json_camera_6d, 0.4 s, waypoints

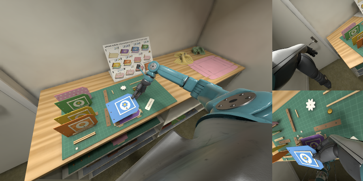R -19 44 593, -60 70 -40, -1 49 87, 0, tips 16 42 124, 22 53 125, 6 52 125. L -515 173 57, 0 68 73, 60 58 -55, 96, tips 15 12 123, 21 -106 124, 4 -106 125. Base. Head -37 47. Camera 573, 0 -68 -73
{"right": {"position": [-0.019, 0.044, 0.593], "rotation": [-0.801, -0.525, 0.286, -0.009, 0.488, 0.873], "gripper": 0.000, "thumb": [0.016, 0.042, 0.124], "index": [0.022, 0.053, 0.125], "middle": [0.006, 0.052, 0.125]}, "left": {"position": [-0.515, 0.173, 0.057], "rotation": [0.800, -0.440, 0.409, 0.601, 0.585, -0.545], "gripper": 0.096, "thumb": [0.015, 0.012, 0.123], "index": [0.021, -0.106, 0.124], "middle": [0.004, -0.106, 0.125]}, "base": [0.000, 0.000, 0.000], "head": [-0.644, 0.821]}

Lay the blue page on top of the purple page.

{"right": {"position": [-0.014, 0.047, 0.618], "rotation": [-0.798, -0.408, 0.444, 0.107, 0.629, 0.770], "gripper": 0.000, "thumb": [0.020, 0.076, 0.105], "index": [0.019, 0.032, 0.114], "middle": [0.005, 0.040, 0.119]}, "left": {"position": [-0.515, 0.173, 0.057], "rotation": [0.799, -0.440, 0.409, 0.601, 0.585, -0.545], "gripper": 0.096, "thumb": [0.015, 0.012, 0.123], "index": [0.021, -0.106, 0.124], "middle": [0.004, -0.106, 0.125]}, "base": [0.000, -0.001, 0.000], "head": [-0.644, 0.821]}
